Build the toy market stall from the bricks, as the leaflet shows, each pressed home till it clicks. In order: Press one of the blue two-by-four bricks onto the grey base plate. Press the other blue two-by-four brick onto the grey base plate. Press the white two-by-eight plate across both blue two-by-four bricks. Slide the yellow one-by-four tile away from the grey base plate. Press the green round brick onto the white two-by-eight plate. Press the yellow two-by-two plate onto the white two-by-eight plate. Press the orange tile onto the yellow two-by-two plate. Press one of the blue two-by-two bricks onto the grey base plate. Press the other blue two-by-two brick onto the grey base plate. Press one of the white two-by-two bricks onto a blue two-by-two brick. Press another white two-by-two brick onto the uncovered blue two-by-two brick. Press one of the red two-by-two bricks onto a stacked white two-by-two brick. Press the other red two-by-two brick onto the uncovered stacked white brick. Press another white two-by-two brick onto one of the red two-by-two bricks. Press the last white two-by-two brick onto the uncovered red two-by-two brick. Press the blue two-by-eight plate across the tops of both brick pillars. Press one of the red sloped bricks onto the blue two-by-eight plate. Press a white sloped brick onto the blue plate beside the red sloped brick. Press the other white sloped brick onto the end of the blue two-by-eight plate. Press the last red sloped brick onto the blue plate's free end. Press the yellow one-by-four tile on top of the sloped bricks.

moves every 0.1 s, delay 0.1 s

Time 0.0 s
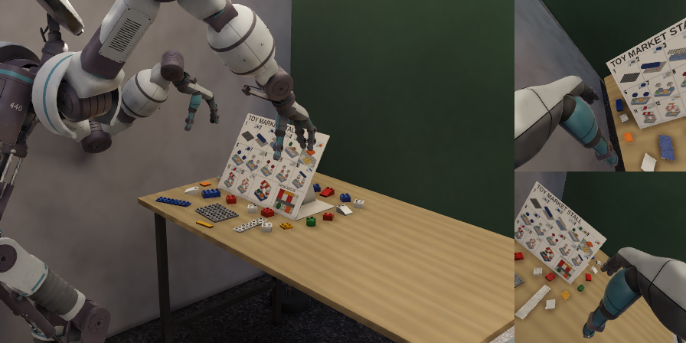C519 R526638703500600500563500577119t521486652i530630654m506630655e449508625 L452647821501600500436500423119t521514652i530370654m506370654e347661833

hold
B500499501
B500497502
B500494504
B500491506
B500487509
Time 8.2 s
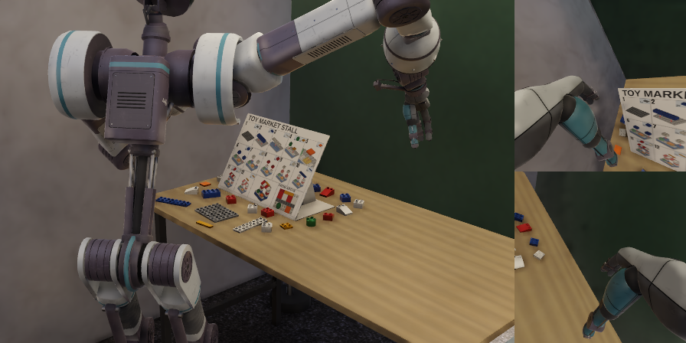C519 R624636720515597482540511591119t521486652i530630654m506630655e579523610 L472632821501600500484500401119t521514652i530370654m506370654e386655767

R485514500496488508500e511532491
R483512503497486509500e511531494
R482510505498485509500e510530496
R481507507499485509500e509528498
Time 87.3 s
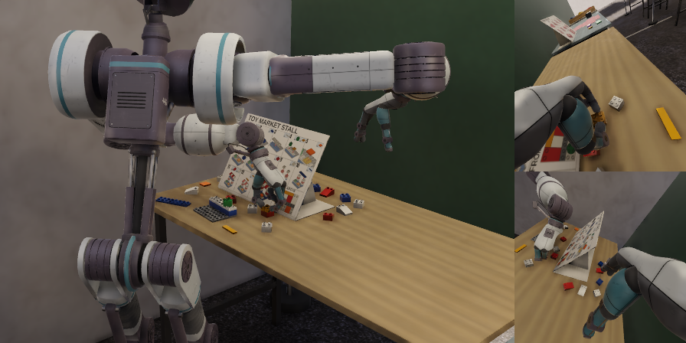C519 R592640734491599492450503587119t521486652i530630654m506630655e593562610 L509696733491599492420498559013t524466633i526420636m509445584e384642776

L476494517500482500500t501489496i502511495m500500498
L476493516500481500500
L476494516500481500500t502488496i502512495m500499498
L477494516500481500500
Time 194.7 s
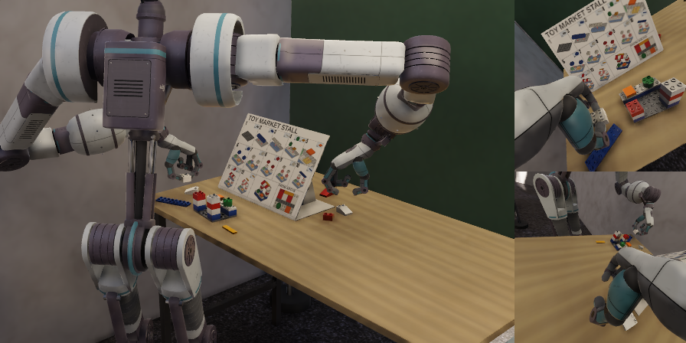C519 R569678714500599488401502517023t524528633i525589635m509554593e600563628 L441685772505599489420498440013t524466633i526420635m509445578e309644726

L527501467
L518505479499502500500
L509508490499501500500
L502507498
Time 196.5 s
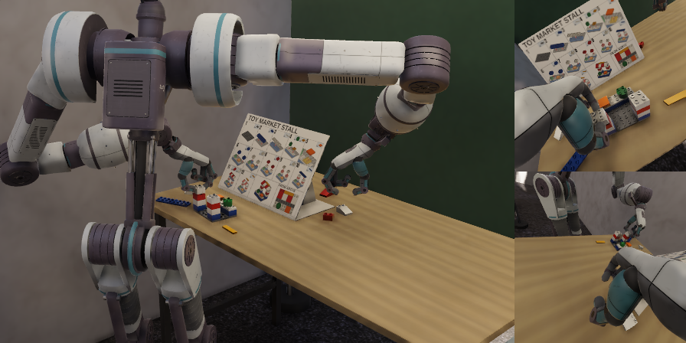C519 R569678714500599488401502517023t524528633i525589635m509554593e600563628 L453690758507599491418501443013t524466633i526420635m509445578e316653721

L500508500
L500510500500500500500
hold
hold
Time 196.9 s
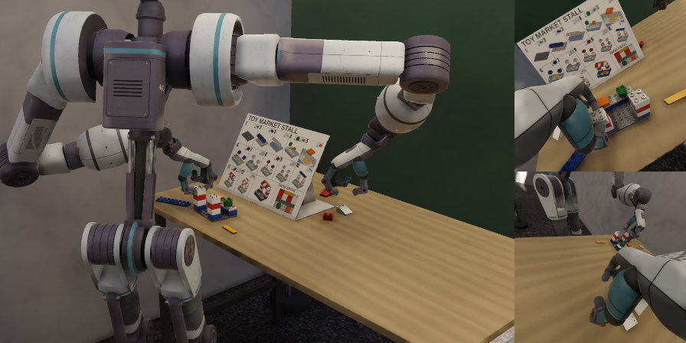C519 R569678714500599488401502517023t524528633i525589635m509554593e600563628 L453691758508599491418501443013t525466633i526419635m509445578e316654720

L500507500
hold
L500506500t500492498i502510496
L500503500t500497500i501504499
L500499500t500501500i500500501
L500498500i500499500
Lt500501500
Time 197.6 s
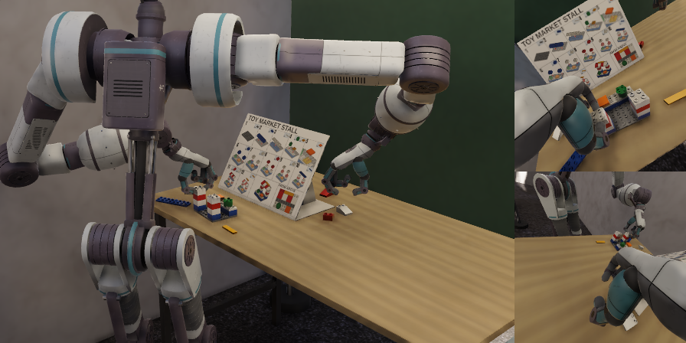C519 R569678714500599488401502517023t524528633i525589635m509554593e600563628 L453691758508599491418501443014t525466633i526419635m509445578e316654720

Lt500501499i500499499
L500498500t500504501i499497500
L499494500t500506501i499494499m500501504
L497490502500499500500t500504500i499495500m500501507
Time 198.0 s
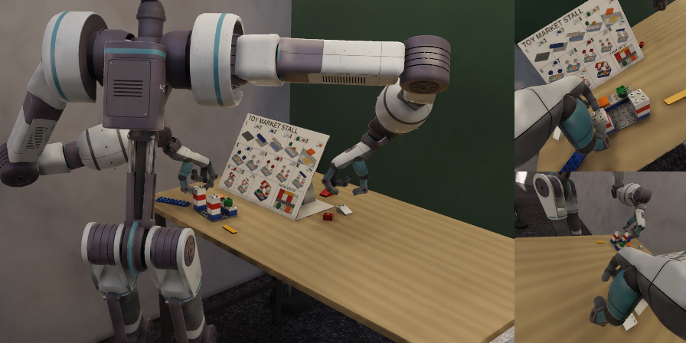C519 R569678714500599488401502517023t524528633i525589635m509554593e600563628 L453690758508599491418501443019t524470633i525416635m509445578e316654720

L488492508500494500500t500500499i500498500m500500507
L478497514499489500500t500499500m500500508
L471505517499484501500m500500507
L467512520499481501500m500500506
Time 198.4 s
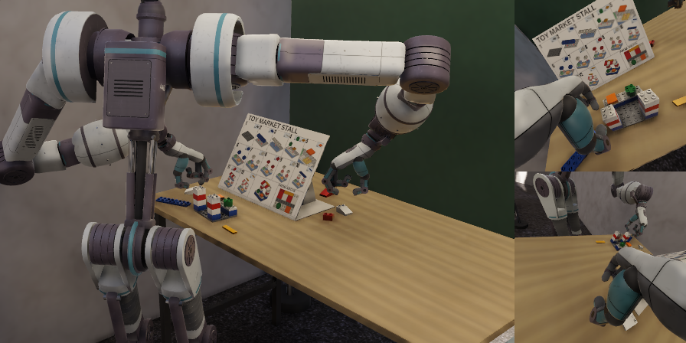C519 R570678714500599488401502517023t524528633i525589635m509554593e600563628 L448688761509599491423501436023t524472633i525412635m509445587e313652719

L467517520499480501500e484497480
L467519520500481502500
L471518518500483502500
L475516516500485501500
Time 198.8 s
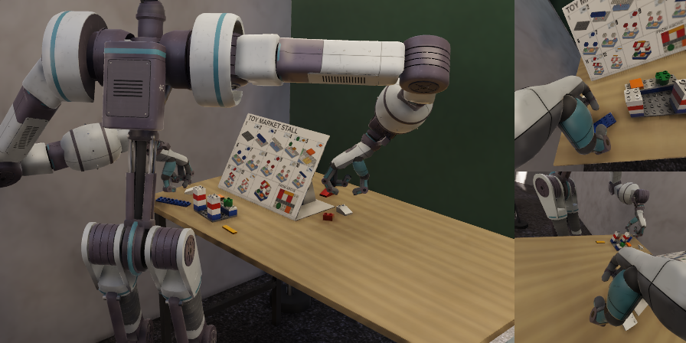C519 R569678714500599488401502517023t524528633i525589635m509554593e600563628 L434694769510599492443499418022t524472633i525412635m509445593e306651711

L481512512500490501500
L487508508
L493504504
hold
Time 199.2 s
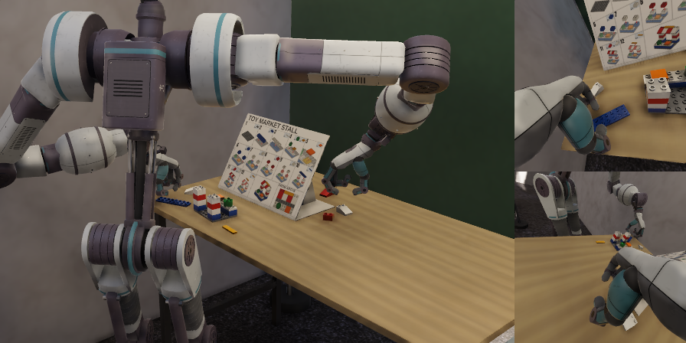C519 R569678714500599488401502517023t524528633i525589635m509554593e600563628 L425699775510599492456497410022t524472633i525412635m509445593e303650706

hold
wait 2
L503503501
L506508502
L507516503
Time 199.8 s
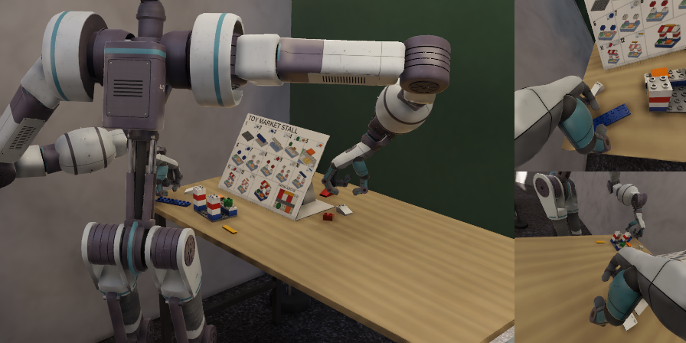C519 R569678714500599488401502517023t524528633i525589635m509554593e600563628 L426700775510599493456498410022t524472633i525412635m509445593e303650706

L506521503
L503519502
L502513500
L500507500
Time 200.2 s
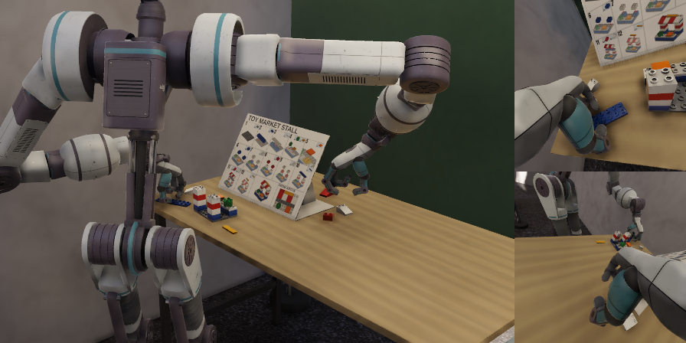C519 R570678714500599488401502517023t524528633i525589635m509554593e600563628 L428707776509599492456497410022t524472633i525412635m509445593e307654705

hold
hold
Lt500498500i500501501
Lt500495500i500504501
hold
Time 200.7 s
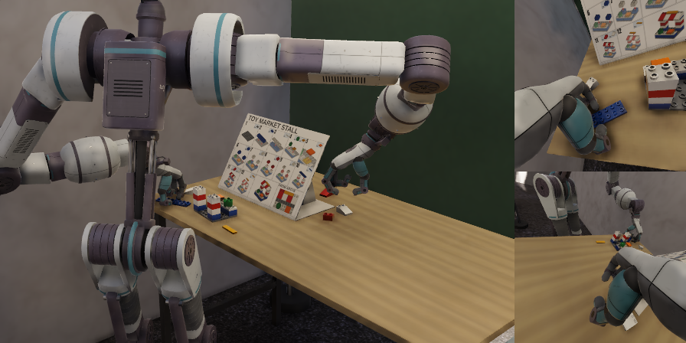C519 R570678714500599488401502517023t524528633i525589635m509554593e600563628 L428709776510599493456498410022t524471634i525413635m509445593e307654705

Lt500496500i500505501
Li501505500
Li501505500
Lt500503500i500501500
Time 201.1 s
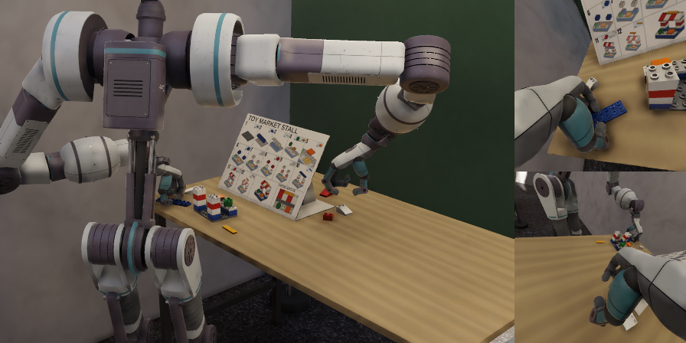C519 R569678714500599488401502517023t524528633i525589635m509554593e600563628 L428709776510599493456498410014t524466634i526418635m509445593e307654705

Lt500499499i500502499m500500499
Lm500500497
Lt500496498i500503499m500500496
Lt500497499
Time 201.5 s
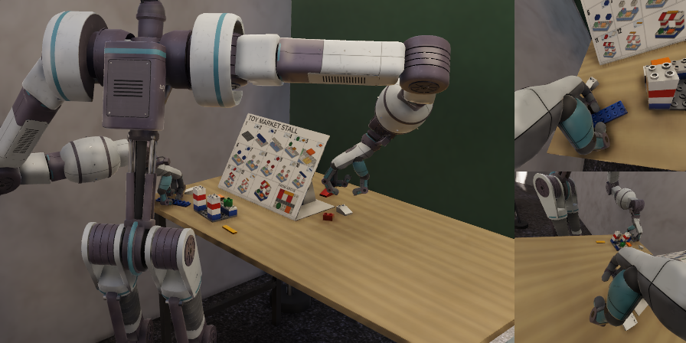C519 R569678714500599488401502517023t524528633i525589635m509554593e600563628 L428709776510599493456498410014t524467633i526420635m509445591e307654705

Lm500500498
hold
L500500500m500500499
L500495500
L500488500500501500500
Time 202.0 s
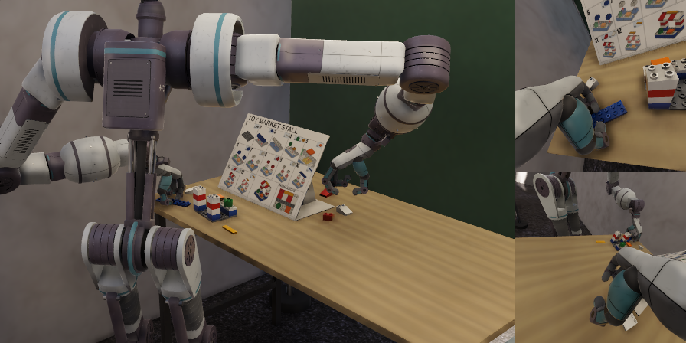C519 R569678714500599488401502517023t524528633i525589635m509554593e600563628 L428709776510599493456498410013t524466633i526419635m509445588e307654705

L501475500500504500500t500497499i501505499m500500499e493489512
L501464499500507500500e490484518
L503455493500510500500t500495498i501506498m500500498e488481520
L505453484499512500500
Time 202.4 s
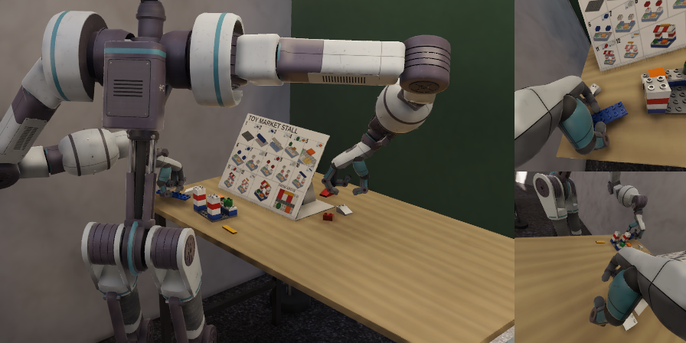C519 R569678714500599488401502517023t524528633i525589635m509554593e600563628 L428699776509599493451498413013t524466633i526420635m509445587e304650709

L510460471499513500500t501493497i501507497m500500498
L514473459499513500500
L523486454499514500500t501492497i501508497m500500498
L532492457500514500500
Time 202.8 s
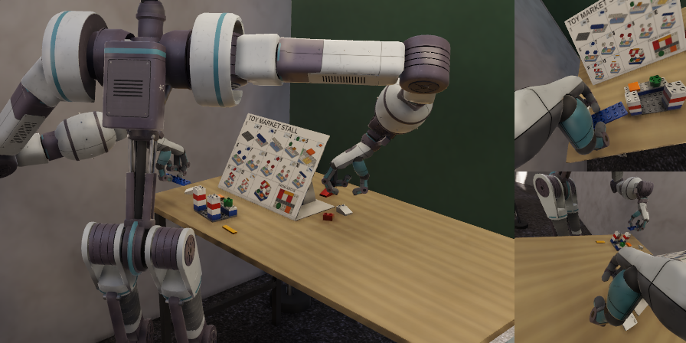C519 R569678714500599488401502517023t524528633i525589635m509554593e600563628 L432683765508599491437498423013t525466633i526420635m509445585e302645714

L542496466499513500500t501491497i502509497m500500498
L549497477499512500500t501490496i502510496m500500498
L547501486499511500500e543520522
L540504491500510500500i501511495m500499498
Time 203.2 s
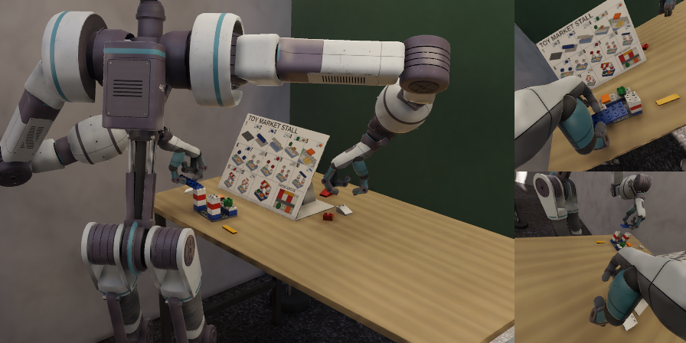C519 R569678714500599488401503517023t524528633i525589635m509554593e600563628 L448680750506599490423498436013t525466634i527420636m509445583e315654718

L525508495500506499500t501489495m500499498
L511510497
hold
L500503499
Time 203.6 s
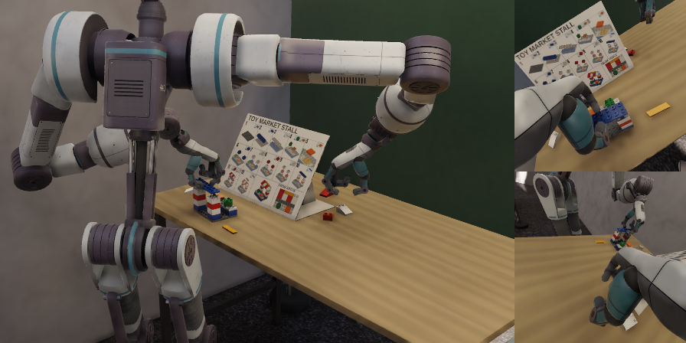C519 R570678714500599488401502517023t524528633i525589635m509554593e600563628 L460683747505599489417498444013t525466634i526420636m509444580e325658723

L500500500500500500500t501488495i502512495m500500498
hold
L500500500
hold
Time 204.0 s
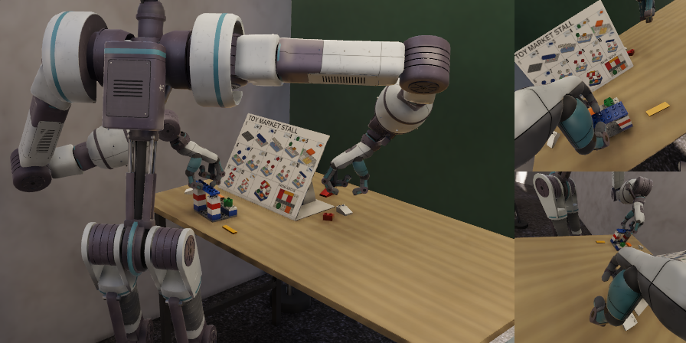C519 R569678714500599488401502517023t524528633i525589635m509554593e600563628 L460684747505599489417498444013t525466634i526420636m509444579e325658722

hold
hold
hold
L500502501497500500500
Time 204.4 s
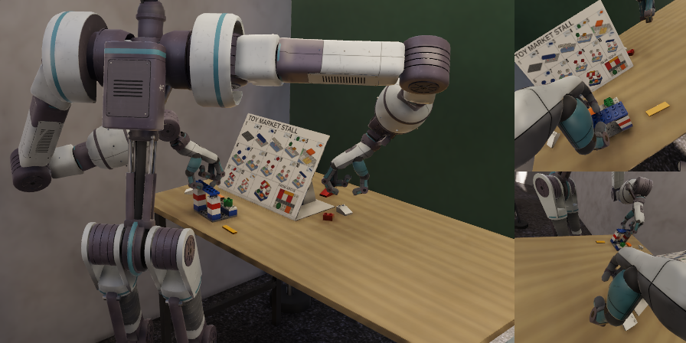C519 R569678714500599488401502517023t524528633i525589635m509554593e600563628 L460684747505599489417498444013t525466634i526420636m509444578e325658722

L500503502494500500500
L500504503
L500504502
L500504500
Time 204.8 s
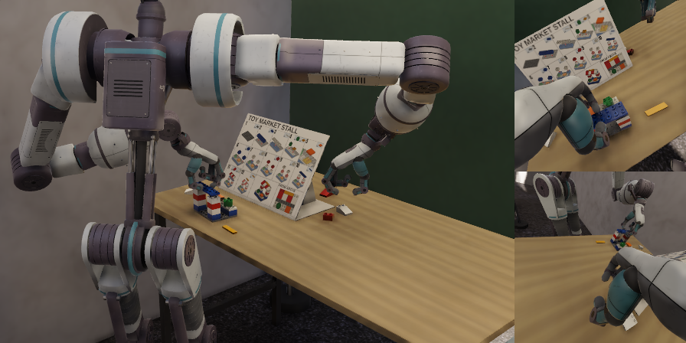C519 R569678714500599488401502517023t524528633i525589635m509554593e600563628 L460685748505599484417495444013t525466634i526420636m509444578e325658723

L500504499
L500505499
L500506500
L500506500
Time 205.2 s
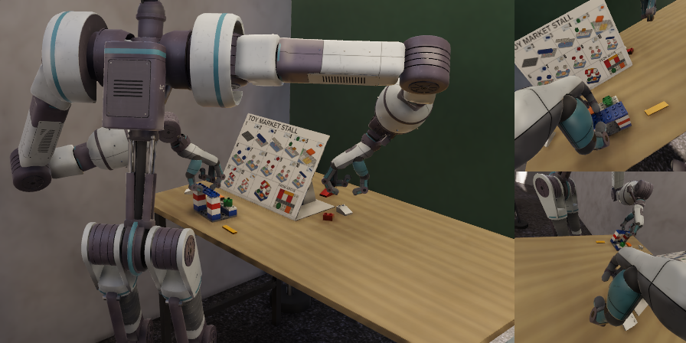C519 R569678714500599488401502517023t524528633i525589635m509554593e600563628 L460686747505599484417495444013t525466634i526420636m509444578e325658722

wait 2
L500503500
L500500500t500491497i501509496
Lt500497499i500503499
L500500500t500501500i500499500
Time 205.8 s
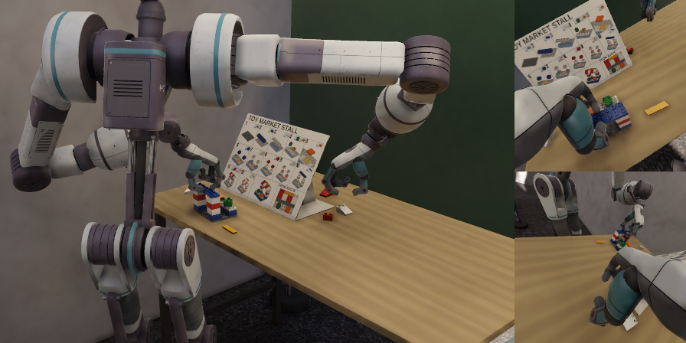C519 R569678714500599488401502517023t524528633i525589635m509554593e600563628 L460687747505599484417495444013t525466634i526420636m509444578e325658722

hold
Lt500502500i500499500
Li500498500
Lt500503500i499497500
Lt500501500i499497500m500501502
Li500498500m500501507
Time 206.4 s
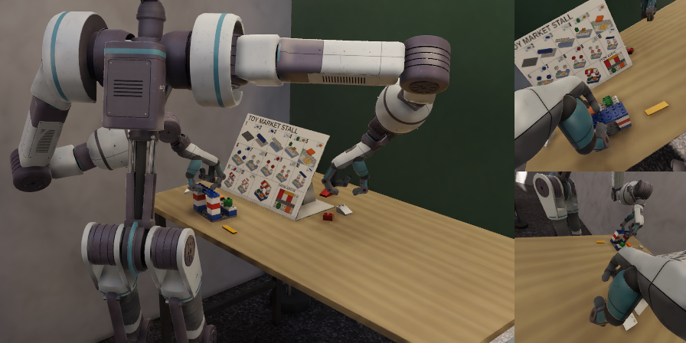C519 R569678714500599488401502517023t524528633i525589635m509554593e600563628 L460687747505599484417495444017t525469634i526418636m509444578e325658722

Lt500499500m500502509
L500498500m500501509
L500494500m500500507
L500491500t500498500i500502500m499499505
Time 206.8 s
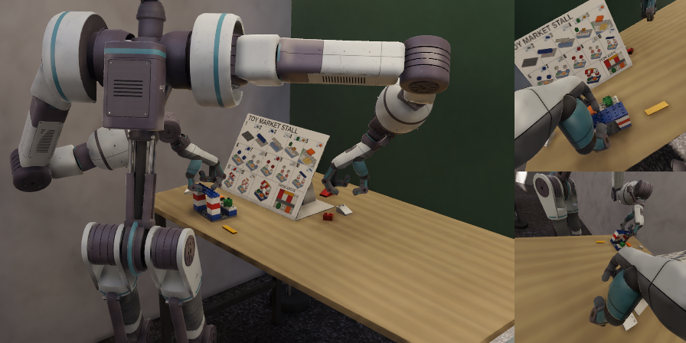C519 R569678714500599488401502517023t524528633i525589635m509554593e600563628 L460686747505599484417495444017t525469634i526416636m509446588e325658722

L500492500t500495500i501506500
L500496500501500500500
L499499500i501506500m500500501
L499501500501500500500t499498500i500505500
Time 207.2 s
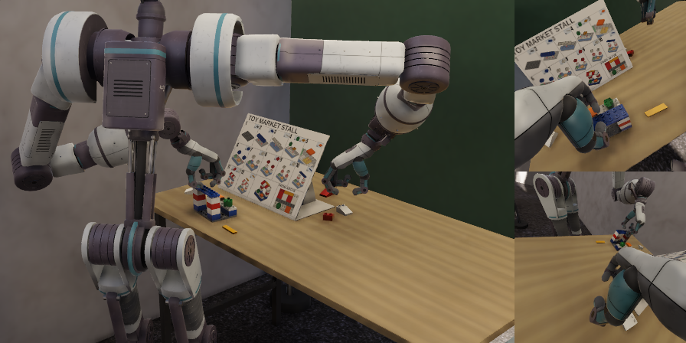C519 R569678714500599488401502517023t524528633i525589635m509554593e600563628 L460683747505599484417495444013t525466634i526420636m508446592e325658723

L499501500501500500500i500505500
L500501499502500500500t500498500i501506500
Lt500497500i501506500
L500500500501500500500t500496499i500506499
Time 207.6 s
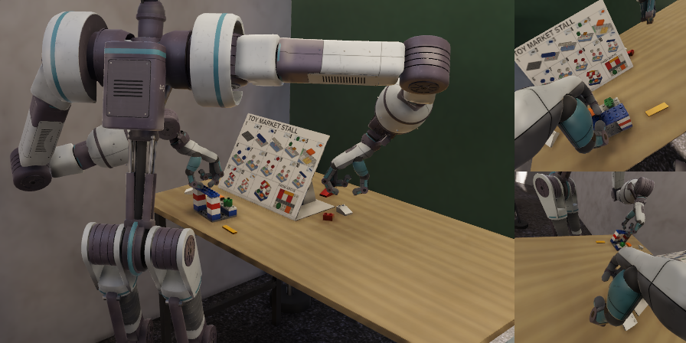C519 R569678714500599488401502517023t524528633i525589635m509554593e600563628 L460684747505599486417496444007t524463634i527426636m508446593e325658723

L500500500501500500500t500495499i500506499
L500501500t500495500
L500504499501500500500t500496500
L500506500t500496500i500501500
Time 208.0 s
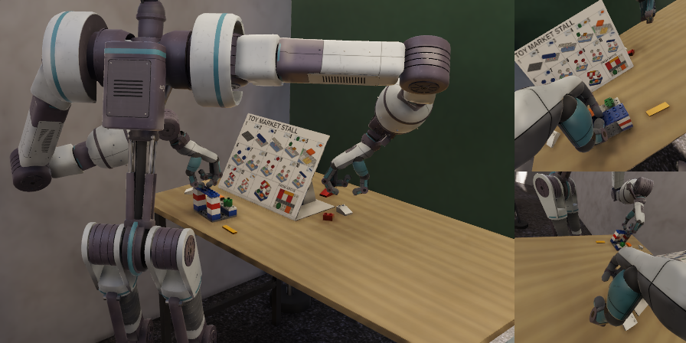C519 R569678714500599488401502517023t524528633i525589635m509554593e600563628 L460684747505599488418497444000t524457633i528434635m508446593e325658722

L500507500t500495500
L500509500
L499511500t500496501
L499513500t500497501
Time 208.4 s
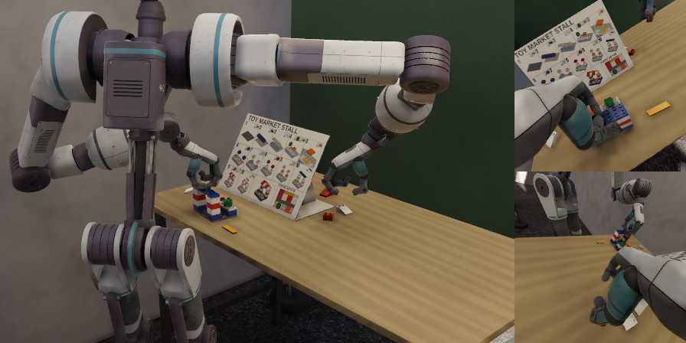C519 R569678714500599488401502517023t524528633i525589635m509554593e600563628 L460685747505599489417498444000t524453633i528435634m508446593e324658721

L500514500t500497501
L500516500t501500500m500500499
Lt501496498i501504499m500500497
Lt501492497i501508497m500501496
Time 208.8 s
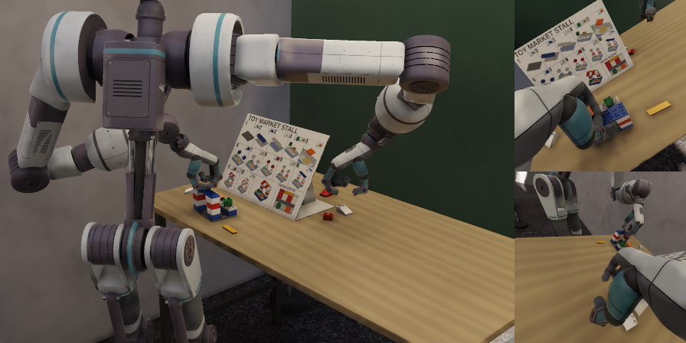C519 R569678714500599488401502517023t524528633i525589635m509554593e600563628 L460686747506599489418499443000t524451632i528435633m508446593e324659721

Lm500500496
Li501507498m500500496
R500499501 L499513500t502489497i502509497m500500496
R500495502 L499505500t502488496i502510496m500500496
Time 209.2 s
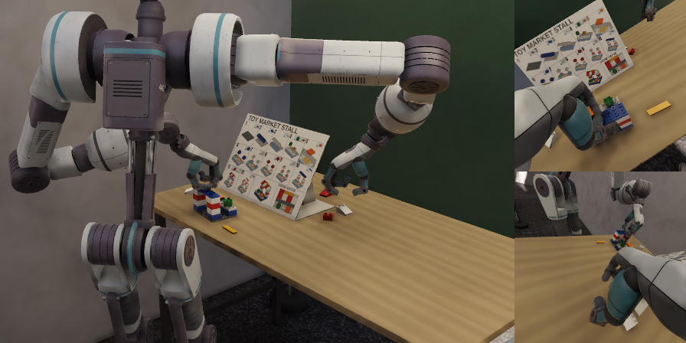C519 R569678714500599488401502517023t524528633i525589635m509554593e600563628 L460686747506599489418499443000t524451630i528436632m508446588e324659721

R502491504 L499497500t502488495m500500496
R508493512500501500500 L500491500m500500496
R513500521500502500500 L498487502
R514516530500503500500 L491482506t503496497i501502497m500500501e492488510
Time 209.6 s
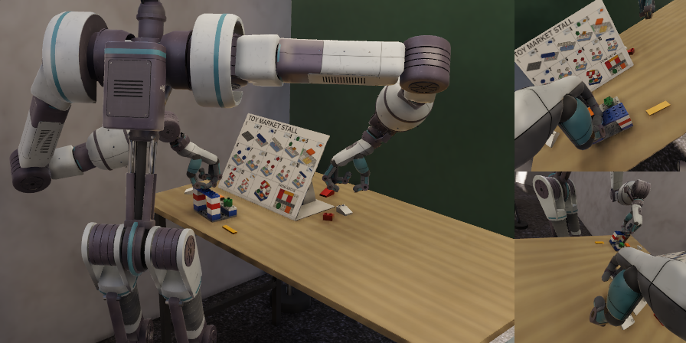C519 R571675716500599488402502517023t524528633i525589635m509554593e600563628 L460684747505599489418498443000t523450632i528437633m508446583e325659722

R510530535500503500500 L482478513t502509501i498487501m500502505
R498537535500504500500 L471478521t501517501i497478502m500500509
R485538531500504500500 L463480525t500519503m500499508
R477533524500503499500 L458482527t500514502i498487501m500498506
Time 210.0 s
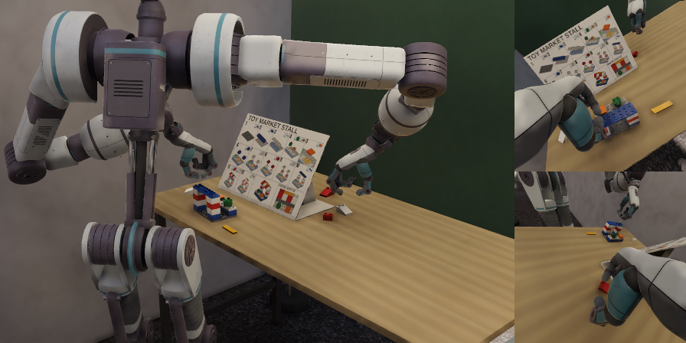C519 R574685730499599487402502522023t524528633i525589635m509554593e603569642 L453676752505599489418498443001t524458632i527425634m508447587e318652726

R476526517500502499500 L456484527t500508501
R482518511e500505518 L457485528
R489511506501501500500e500501511 L458486528t500501499
R495505504e500501504 L458486529
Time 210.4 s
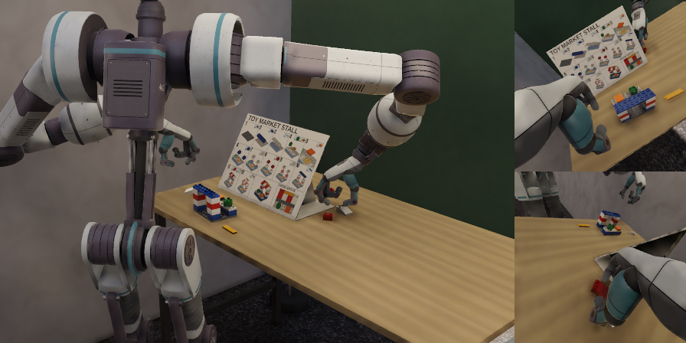C519 R565697738499599487403502525023t524528633i525589635m509554593e603575654 L435668764505599489418498443023t524472634i525412635m508445593e301638726

L457485529
L457486528
L460487526
L475492516
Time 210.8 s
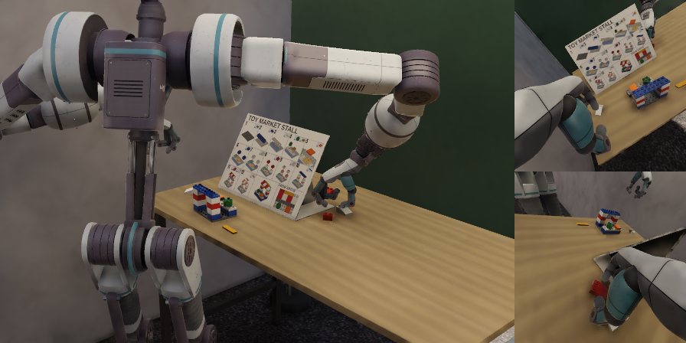C519 R564698739499599487403502526023t524528633i525589635m509554593e603576655 L416662777505599489418498443023t524472633i525412635m508445593e287623723

L491498506
hold
hold
hold
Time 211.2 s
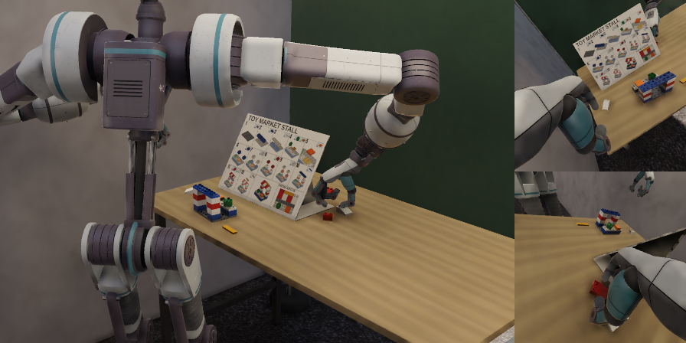C519 R564698739499599488403502526023t524528633i525589635m509554593e603576655 L410660781506599489418498443023t524472633i525412635m508445593e284617721

hold
hold
hold
hold
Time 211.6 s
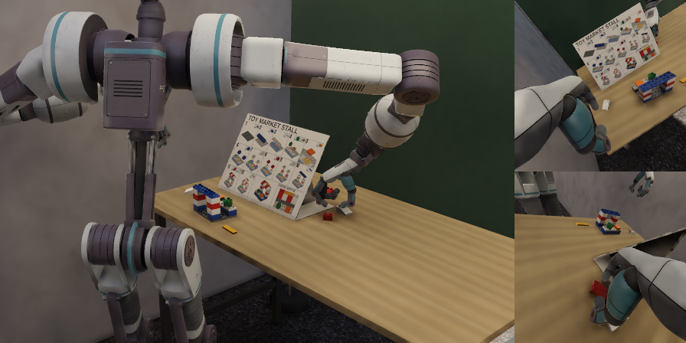C519 R564698739499599488403502526023t524528633i525589635m509554593e603576655 L410660781505599489418498443023t524472633i525412635m508445593e284617721

R496502500 L483495511
R491506500 L465489523500501500500
R488513500500499500500 L456485529
R488519500t500502500i500498500 L456485529
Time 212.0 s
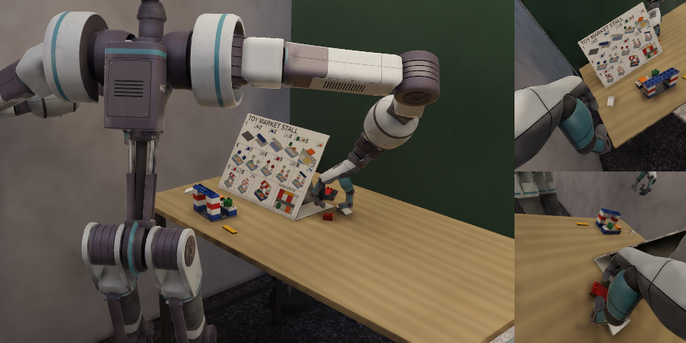C519 R562700739499599487403502525023t524528633i525589635m509554593e603576656 L401657787505599489417498444023t524472633i525412635m508445593e280612720

R493519501t500505500i501495500 L457485529
R498514500 L459485529
R500507500i501495500 L464487525
Ri500495500 L469489520
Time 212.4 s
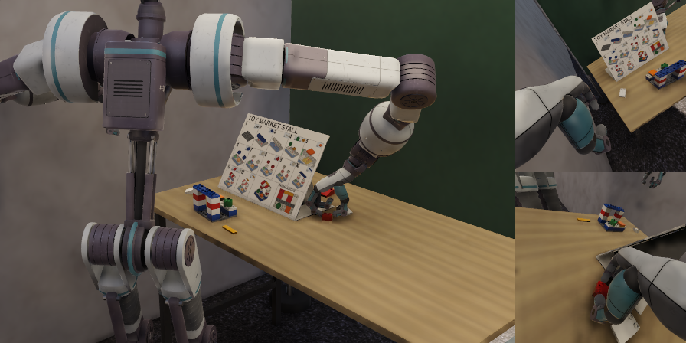C519 R559706739499599487403502525017t524532633i526584635m509554593e602579660 L383651799505599489417498444023t524472633i525412635m508445593e274601716

Rt500501500i500495500 L478493514
Rt500499499i500499499 L487496509
Rt501505498i501496498m500500497 L495499504
Rt501510496i502492496m500499496
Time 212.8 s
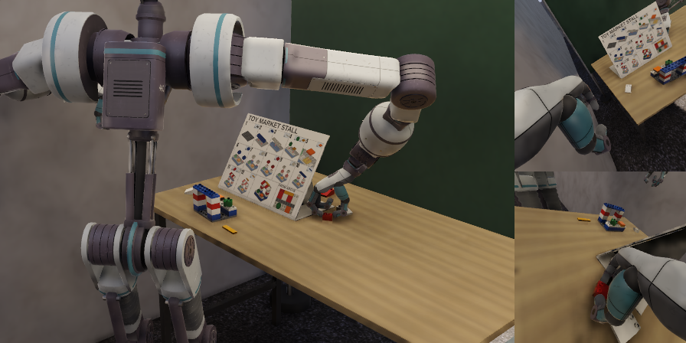C519 R559706739499599487403502525016t524532633i526581635m509554593e602579660 L375648804505599489417498444023t524472633i525412635m508445593e272597715

Rt501511496i502490496m500499496
Rt501511497i502488496m500500496
Rm500500496
Rt501511497m500500496
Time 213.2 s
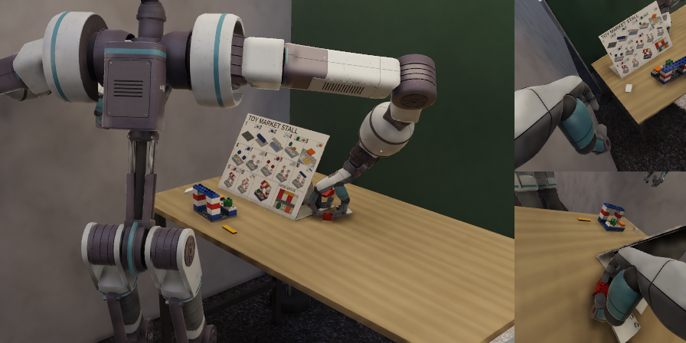C519 R559706739499599488403502525013t525534633i526581635m509554587e602579660 L375648805505599489417498444023t524472633i525412635m508445593e272597715

Rm500500496
hold
R500500499m500500496
R501496496
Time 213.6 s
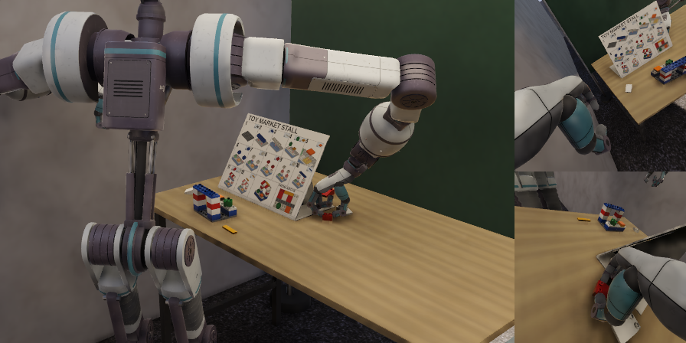C519 R559706739499599488403502525013t525534633i526581635m509554583e602579660 L375648805505599489417498444023t524472633i525412635m508445593e272597715

R502491491
R499483482m500502498
R493477473
R480477467
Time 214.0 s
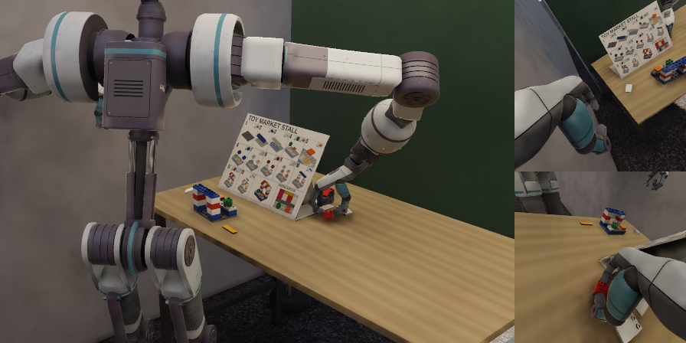C519 R559703735499599487403502525013t525534633i526581635m509554580e603577655 L375648805505599489417498444023t524472633i525412635m508445593e272597715

R466482465
R455489467
R451494471
R450497473
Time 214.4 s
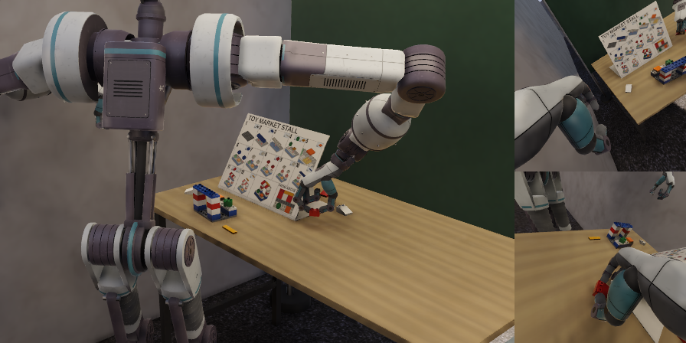C519 R544695719499599488403502525013t525534633i526581635m509556579e603571642 L375648804505599489417498444023t524472633i525412635m508445593e272597715

R449498473
R449498473
R450498474
R458501477
